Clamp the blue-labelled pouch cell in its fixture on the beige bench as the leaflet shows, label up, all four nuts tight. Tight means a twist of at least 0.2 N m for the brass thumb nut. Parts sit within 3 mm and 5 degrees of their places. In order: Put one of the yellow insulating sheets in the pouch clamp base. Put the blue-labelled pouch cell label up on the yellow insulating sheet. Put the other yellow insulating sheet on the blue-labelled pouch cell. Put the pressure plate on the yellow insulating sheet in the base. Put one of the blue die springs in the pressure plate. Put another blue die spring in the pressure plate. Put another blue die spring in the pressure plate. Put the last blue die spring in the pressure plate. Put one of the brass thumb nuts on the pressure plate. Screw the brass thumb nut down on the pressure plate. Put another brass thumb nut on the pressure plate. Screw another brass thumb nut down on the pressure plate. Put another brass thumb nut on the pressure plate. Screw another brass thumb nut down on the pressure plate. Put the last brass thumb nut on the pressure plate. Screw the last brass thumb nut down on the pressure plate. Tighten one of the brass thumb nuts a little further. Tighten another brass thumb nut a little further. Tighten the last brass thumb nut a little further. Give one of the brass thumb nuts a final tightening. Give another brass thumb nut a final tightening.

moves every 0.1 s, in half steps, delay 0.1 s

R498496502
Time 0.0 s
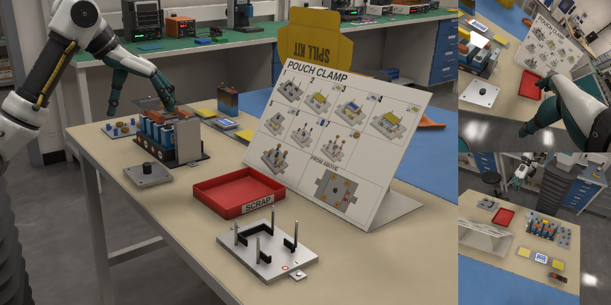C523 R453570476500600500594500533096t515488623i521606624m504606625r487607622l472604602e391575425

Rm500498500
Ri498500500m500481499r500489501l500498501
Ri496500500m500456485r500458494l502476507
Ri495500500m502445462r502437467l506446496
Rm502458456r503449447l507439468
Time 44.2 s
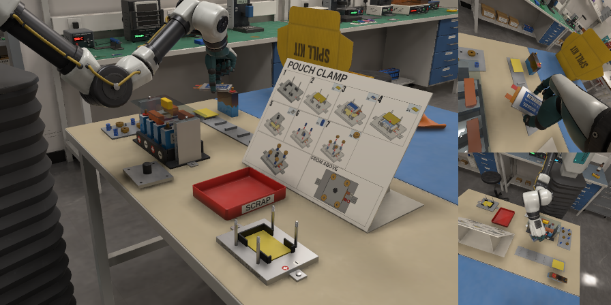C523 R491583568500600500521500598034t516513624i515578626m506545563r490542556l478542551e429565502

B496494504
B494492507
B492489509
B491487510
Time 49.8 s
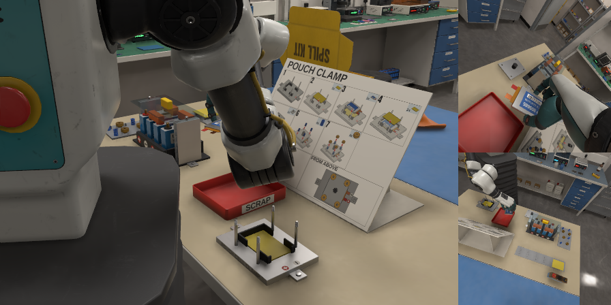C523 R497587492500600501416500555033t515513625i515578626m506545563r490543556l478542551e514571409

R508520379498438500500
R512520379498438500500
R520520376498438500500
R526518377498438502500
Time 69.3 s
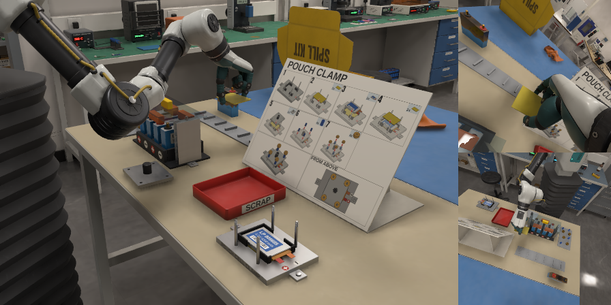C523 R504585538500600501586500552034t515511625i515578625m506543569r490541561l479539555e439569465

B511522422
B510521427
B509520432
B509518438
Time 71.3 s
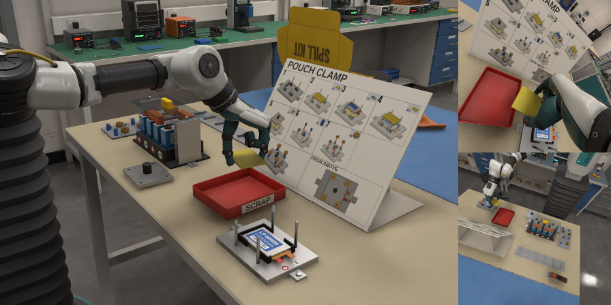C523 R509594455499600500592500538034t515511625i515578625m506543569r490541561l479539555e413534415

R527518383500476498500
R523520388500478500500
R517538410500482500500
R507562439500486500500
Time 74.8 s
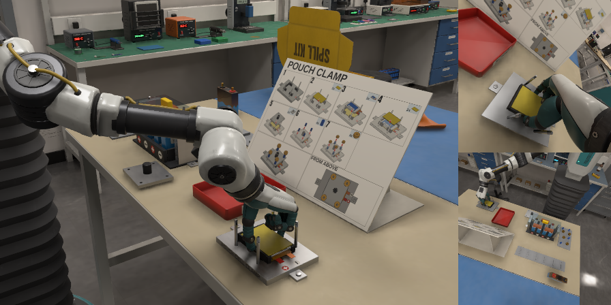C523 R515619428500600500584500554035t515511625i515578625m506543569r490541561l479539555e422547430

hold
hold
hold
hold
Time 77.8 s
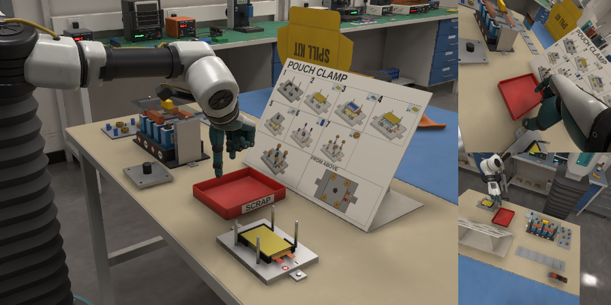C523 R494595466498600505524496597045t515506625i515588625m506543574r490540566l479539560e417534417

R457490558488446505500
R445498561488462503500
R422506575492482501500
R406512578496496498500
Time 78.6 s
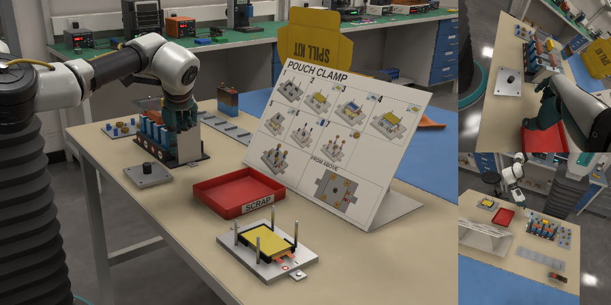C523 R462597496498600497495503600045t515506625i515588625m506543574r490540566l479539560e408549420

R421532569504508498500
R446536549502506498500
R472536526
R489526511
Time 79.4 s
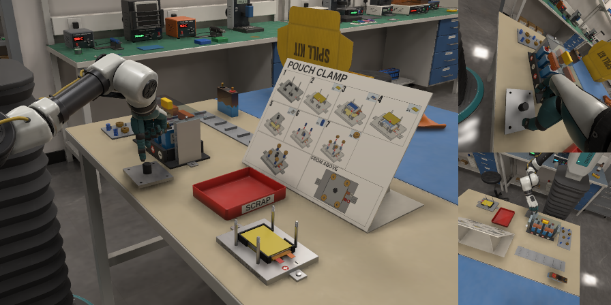C523 R448607509500600500500500600045t515506625i515588625m506543574r490540566l479539560e392570432

hold
R500498504
R502500504
hold
hold
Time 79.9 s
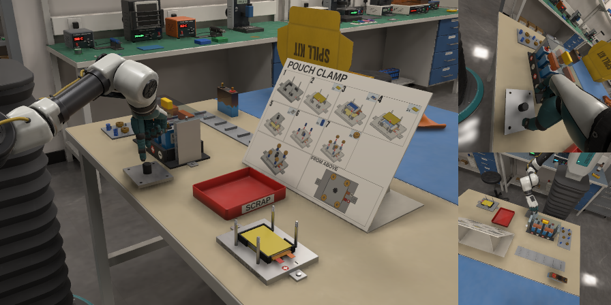C523 R448607509500600500500500600045t515506625i515588625m506543574r490540566l479539560e392570433

hold
R498510502t500508500i500490500
R498524502t500511500i500487500
R498530502t500510500
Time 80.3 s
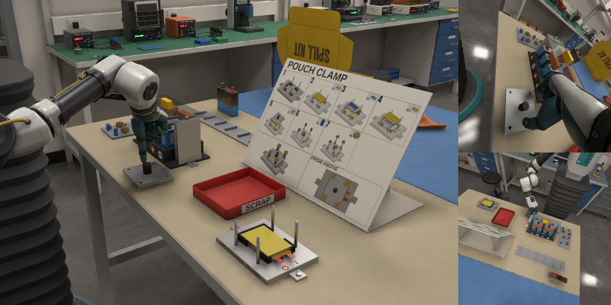C523 R448610509500600500500500600035t515512625i515580625m506543574r490540566l479539560e391571434

R498528502t500503500
R498524502t500502500
R498520502t500502500
R500518502t500501500i500498500
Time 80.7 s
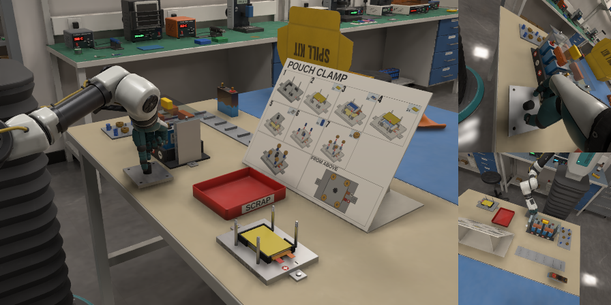C523 R448616509500600500500500600028t515516625i515575625m506543574r490540566l479539560e388574437

R500516502t501508499i501490499m500500499r500500499l500500499
Rt500504500i500496500m500501500r500499500l500501500
R498500502t500501500i500502500m500500501l500501500
Rr500500501l500500501
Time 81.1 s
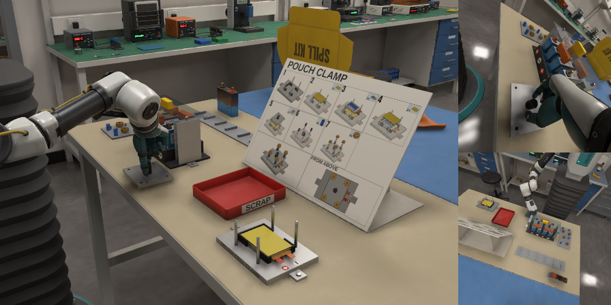C523 R448618509500600500500500600021t515521624i515571625m506544574r490540566l479539559e387575438

hold
Rt500505500i500496500
Rt500506500
Rt500506500
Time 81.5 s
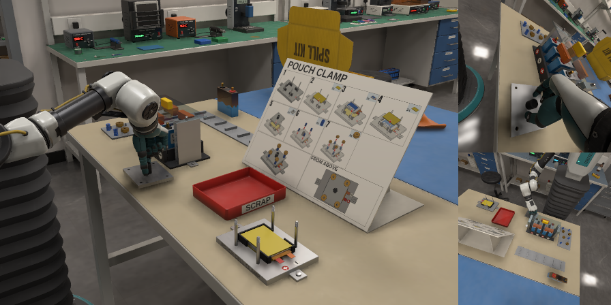C523 R448618509500600500500500600019t515523625i515571625m506543575r490540566l479539560e387575438

Rt500505500i500496500
Rt500505500i500496500
Rt500504500i500496500
Rt500505500i500495500
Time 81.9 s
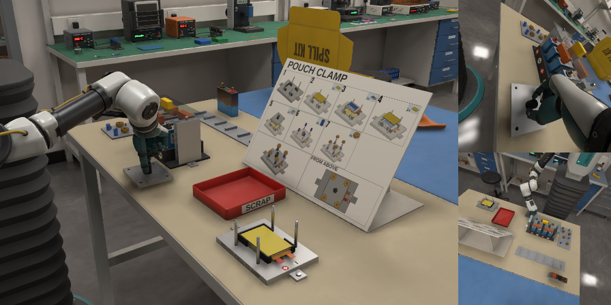C523 R448618509500600500500500600012t515528625i515567625m506543575r490540566l479539560e387575438

Rt500499500i500496500
Ri500495500
Rt500503499i500499499
Rt501510498i501494498m500500498r500500499l500500499
Rt501514497i502490497m500500497r500500497l501500497
R500494502t500510498i501492498
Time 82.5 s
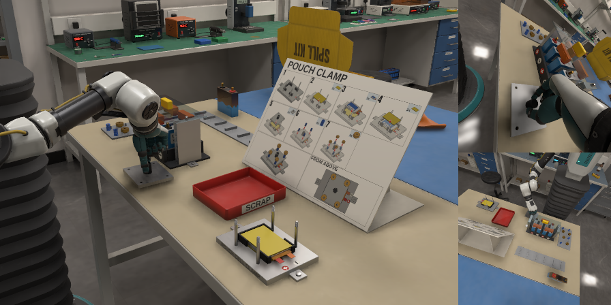C523 R448618509500600500500500600008t516530624i516563625m506543574r490540566l479539560e387575438

R500476500m500500497r500500497
R505456492498502500500m500500497r500500497l501500497
R521450462492510503500t501510497i501490497m500500497r500500497
R539454433486520505500t501511497i501489497m500500497r500500497
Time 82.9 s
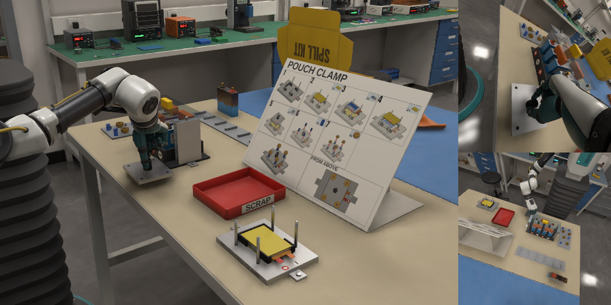C523 R449613507500600499502501600007t515531625i516563625m506543570r490540562l479539556e392569431

R564460425488530505500t501512496i502487496m500500497r500500497l500500498
R587466433492538503500t501514496i502486496m500500497l500500498
R602466446496544500500t501515495i502485495m500500497r500501497l500500498
R605462457500546498500t501516495i502484495m500500497l500501498
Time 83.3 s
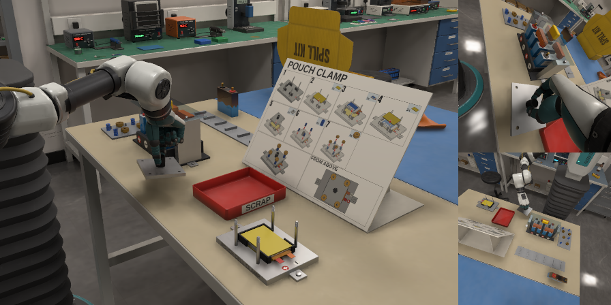C523 R464606491495600492525509596007t515531624i515563625m507544566r491540559l479539553e405549418

R605460461502546496500
R605460459504546494500
R605460457504546494500m500501499r499501499l500501499
R605458455501548492500
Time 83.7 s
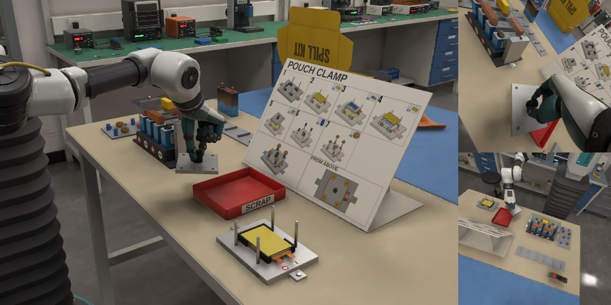C523 R487598482495600495557507582006t515532624i515563625m507544564r491541557l479540552e411545419

R601460454501548492500
R598460448501548492500r500502499l500501500
R589464437501550492500
R580470425500550494500
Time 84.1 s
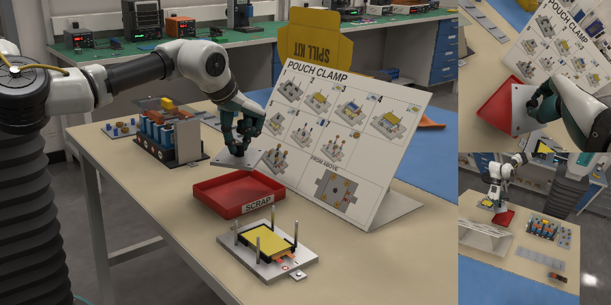C523 R509590471499600499582502557007t515532624i515563625m507544563r490542556l478542551e417547426

R563480409500550494500
R542492398500548494500
R509508391500540498500
R483522389500532500500
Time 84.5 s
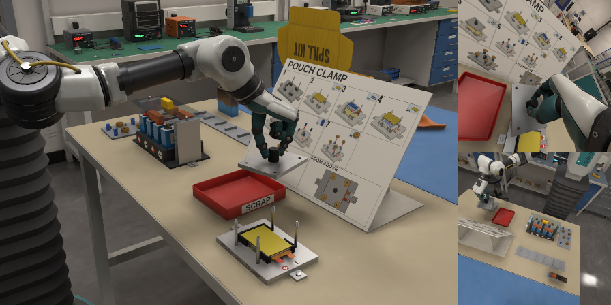C523 R522588451501600500597499524007t515532624i515563625m507544563r490543556l478542551e418543424

R470532396500526500500
R469536414500520500500
R475536442500514502500
R486530471
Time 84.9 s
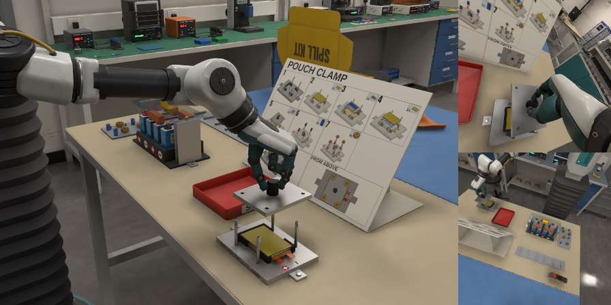C523 R516596430500600500600500507007t515532624i515563625m507544563r490543556l478542551e413531413

R491516491
R496502500
hold
R496494502500502500500
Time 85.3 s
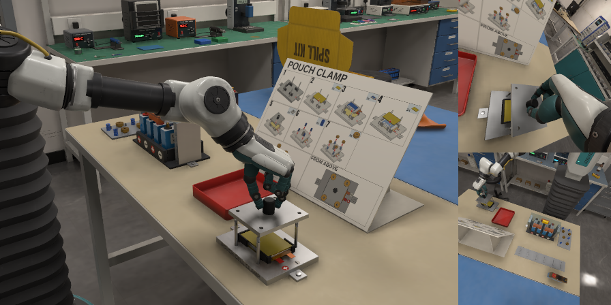C523 R516600428500600500600500505007t515532624i515563625m507544563r490543556l478542551e413533414

hold
hold
hold
hold
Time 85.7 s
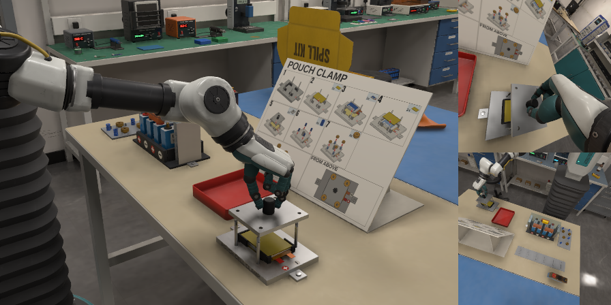C523 R516600428500600500600500504007t515532624i515563625m507544563r490543556l478542551e413533414

R494492500
hold
hold
hold
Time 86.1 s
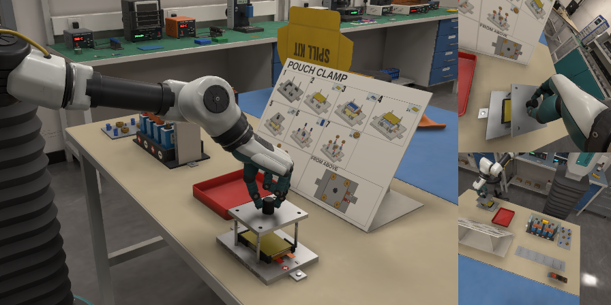C523 R515600428500600501600500504007t515532624i515563625m507544563r490543556l478542551e413532413

R496496502
R494498504498502498500
R492502505t503516495
R494504502
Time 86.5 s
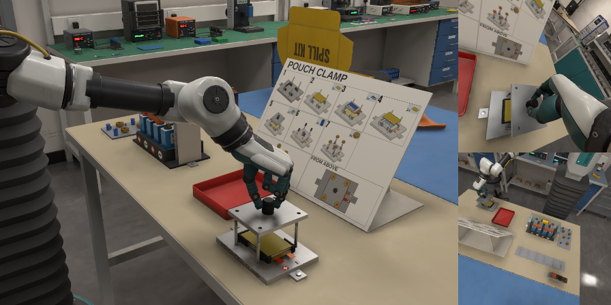C523 R515600428500600500600500504007t515532624i515563625m507544563r490543556l478542551e412533413

R496506502
R496506502
R496506502
R498504502
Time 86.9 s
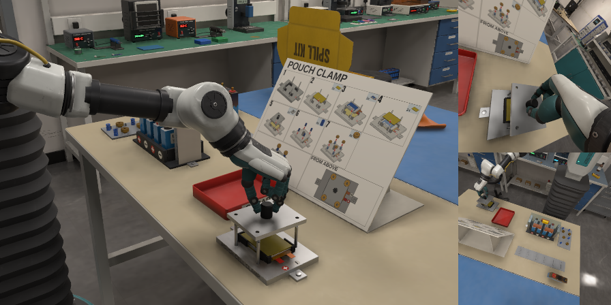C523 R515603428500600500600500504007t516531624i515563625m507544563r490543556l478542551e412536414

R496506500
R496506500
R496506502
R498506502
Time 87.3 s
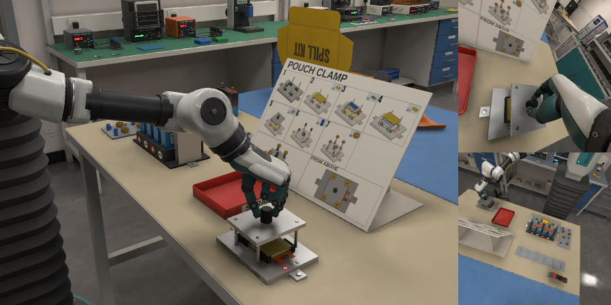C523 R515605428500600500600500504007t516531624i515563625m507544563r490543556l478542551e411539416

R498506500
R496506502
R496506502
R498504500
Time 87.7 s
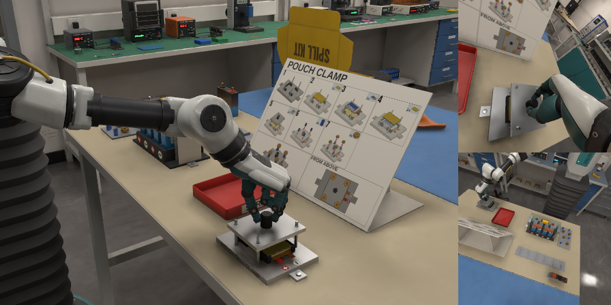C523 R515608428500600500600500504007t516531624i515563625m507544563r490543556l478542551e411542417

R498504500
R496506502
R496506502
R498506502
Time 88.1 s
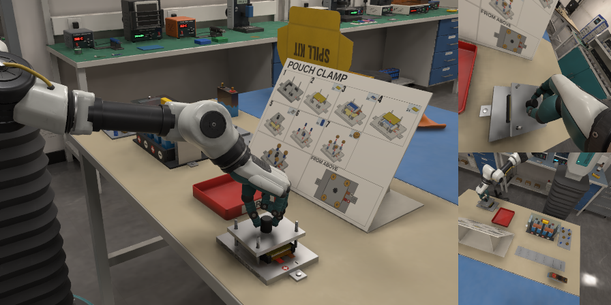C523 R515610428500600500600500504007t516531624i515563625m507544563r490543556l478542551e411545419

R498506502
R496506502
R496502500
R496502500t501516495
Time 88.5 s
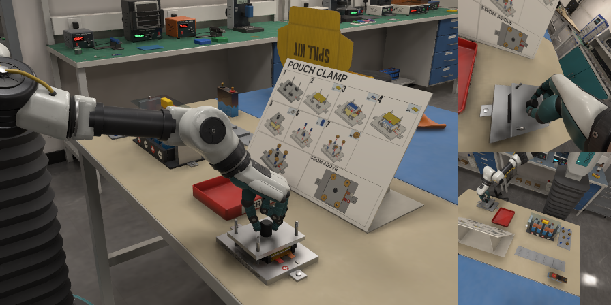C523 R515612428501600500600499504007t515531624i515562625m507544563r490543556l478542551e411546420

hold
hold
R498496502
hold
hold
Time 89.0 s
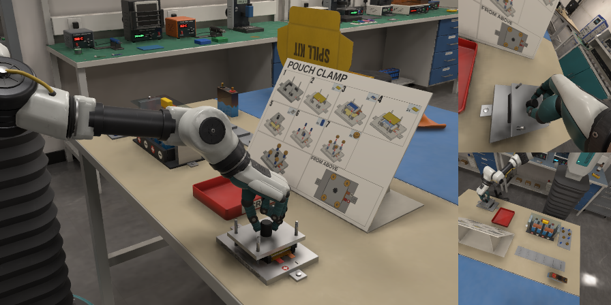C523 R515612428501600500600499504007t515531624i515562625m507544563r490543556l478542551e411546420

hold
R498494502
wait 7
R496496502t501513496i502488496
R496500500t501505499i501495499
R498504500t500499500i500501500
Rt500497500i500503500
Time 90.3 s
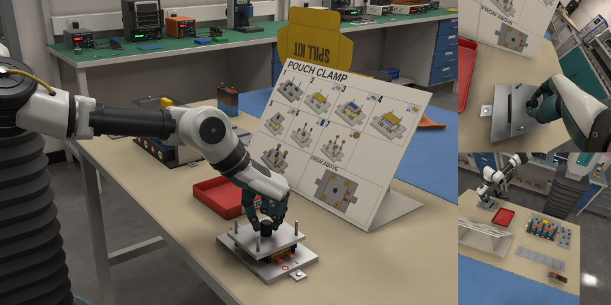C523 R515612428501600500600499504008t515531625i515563625m507544563r490543556l478542551e411547420

Rt500495500i500505500
Rt500494500i500506500m500498503r500499502l500500502
Rt500496500i500504500m500500506r500498506l501498505
R496496502i500501500m500501507r500499505l500499503
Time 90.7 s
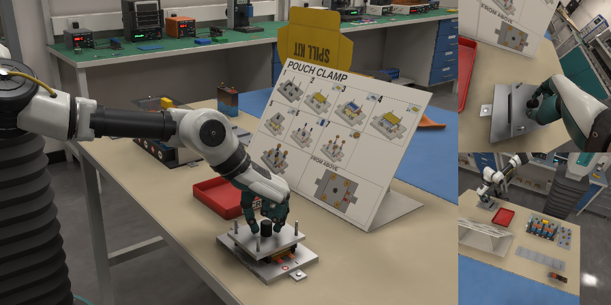C523 R515613428501600500600499504016t515525625i515569625m507543565r490542557l478542552e411547421

Rm500500506r500499503l501498505
Rm500500505r500498504l500499504
Rm499499504
hold
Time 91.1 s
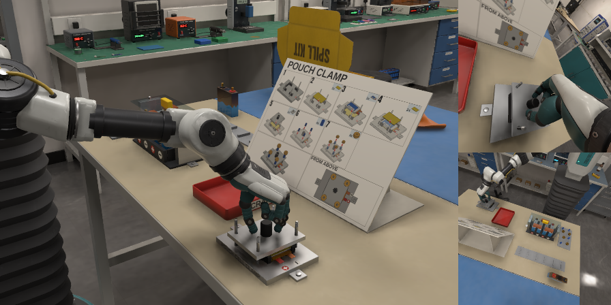C523 R515613428501600500600499504017t515524624i515569625m507544572r490540563l478539558e411547421

R498492500r500500502l501500501
R498474500
R496452504r500501501
R491434517500494500500r500501501
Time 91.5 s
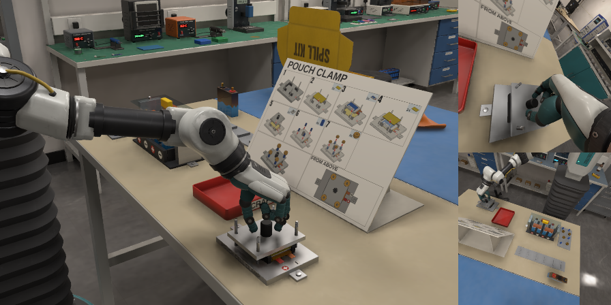C523 R515610428501600500600499504017t515524624i516569625m506543574r490539565l479539559e411543418

R486424531500488500500
R476438556500480500500
R461474589500470502500
R451500610500462502500
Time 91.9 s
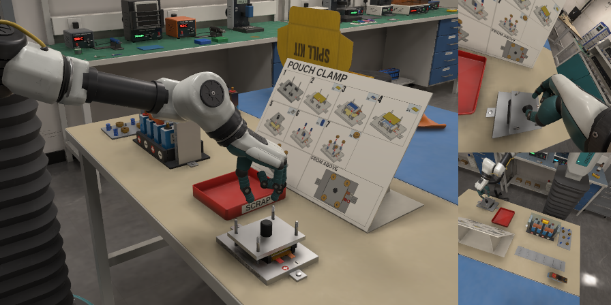C523 R511598437501600499599499515017t515524624i516569625m506543574r490540566l479539559e413523410

R447508613500460502500
R445512609500460502500
R446514603502462500500
R455518586502468500500
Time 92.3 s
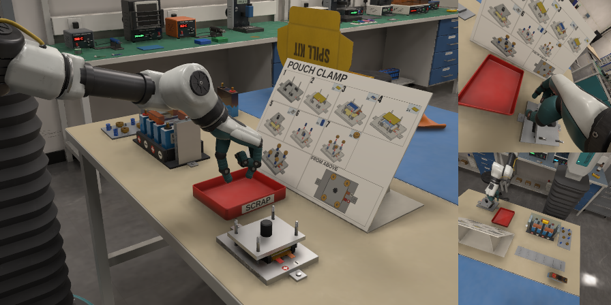C523 R500600460500600499590500543017t515524624i516569625m506543574r490540566l479539559e409534412

R468522557500478500500
R483520534500488500500
R493510513
hold
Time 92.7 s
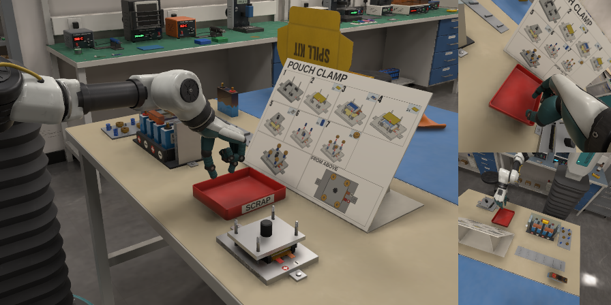C523 R495605471501600499583500555017t515524624i516569625m506543574r490540566l479539559e406546416

hold
hold
hold
hold
R500498502
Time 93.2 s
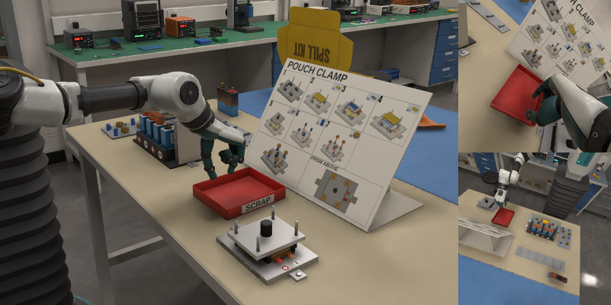C523 R495605471500600500584500555017t515524624i516569625m506543574r490540566l479539559e406545416

hold
R500498500
hold
hold
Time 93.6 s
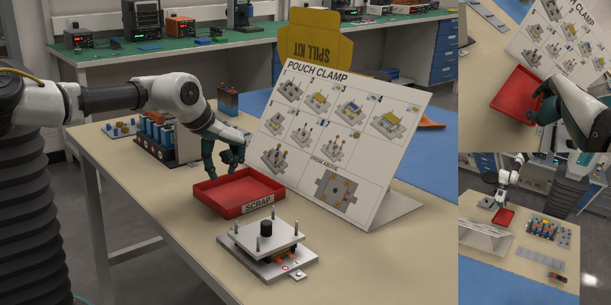C523 R495605471500600500584500555017t515524624i516569625m506543574r490540566l479539559e406546416

B500500501
B501500510
B501499526
R500498504 B502499542
B503499549
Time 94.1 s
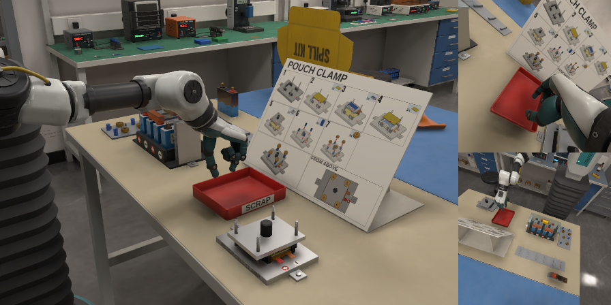C523 R497605479501600500580500559017t515524624i516569625m506543574r490540566l479539559e414546422

B503499547
B502499535
B501500517
hold
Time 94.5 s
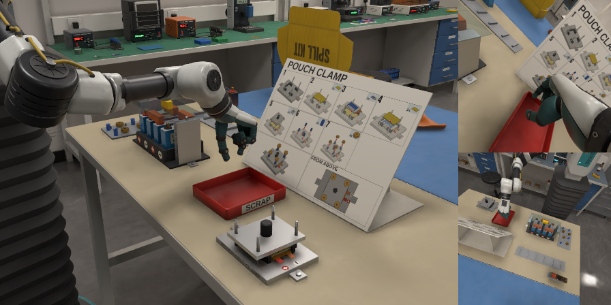C523 R502605499500600499573500569017t515524624i516569625m506543574r490540566l479539559e424546430

hold
hold
hold
hold
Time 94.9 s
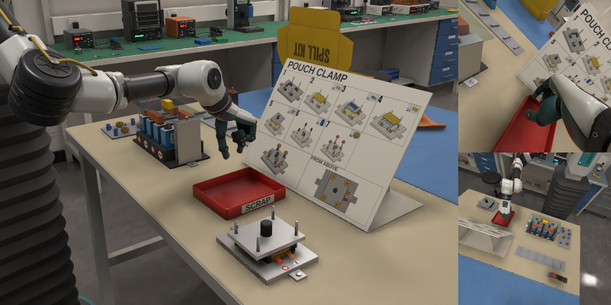C523 R501605499501600500573500569017t515524624i516569625m506543574r490540566l479539559e424546430

hold
hold
hold
R502484522500488500500
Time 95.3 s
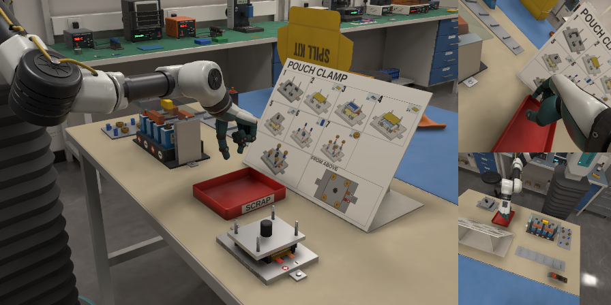C523 R502605499500600500573500569017t515524624i516569625m506543574r490540566l479539559e424546430

R506472546500476500500
R502464580500462500500
R492462605498452500500
R482464620500448500500
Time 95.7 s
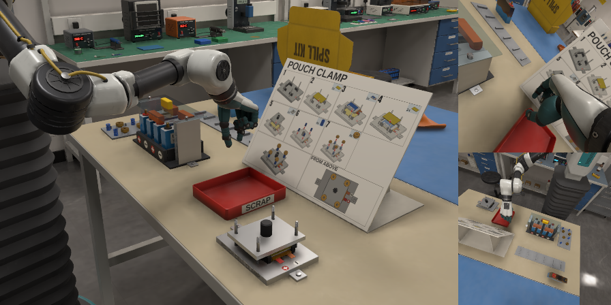C523 R502599514500600500553500585017t515524624i516569625m506543574r490540566l479539559e427557445

R472470625500448500500
R464476623500448500500
R458478620500448498500
R453480616500448498500
